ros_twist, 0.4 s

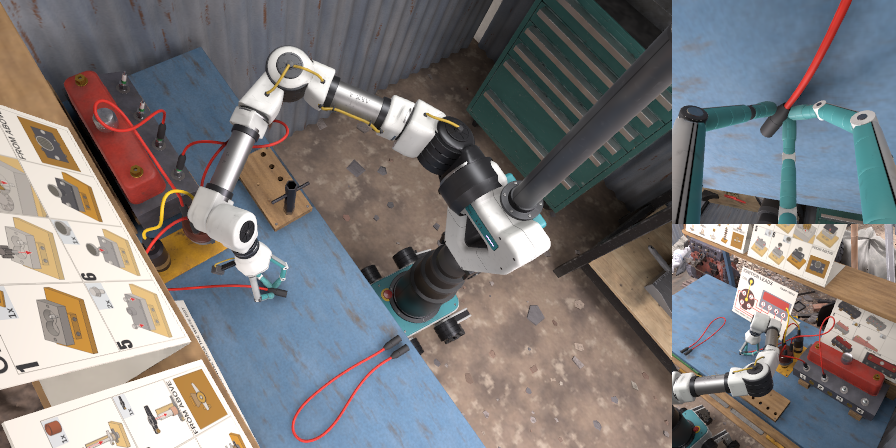R 513 -141 23, -17 31 -94, -61 -78 -14, 9, tips 0 -15 198, 7 7 197, -2 8 196. Camera 664 140 1218, -29 -28 -91, -87 47 13

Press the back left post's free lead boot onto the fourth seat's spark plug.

twist: {linear: {x: -0.008, y: -0.026, z: 0.221}, angular: {x: 0.48, y: -0.06, z: -0.29}}
gripper: {position: 0.014}
thumb: {thumb_x: 0.000, thumb_y: -0.012, thumb_z: 0.007}
index: {index_x: 0.022, index_y: 0.007, index_z: 0.013}
middle: {middle_x: -0.024, middle_y: 0.004, middle_z: 0.013}
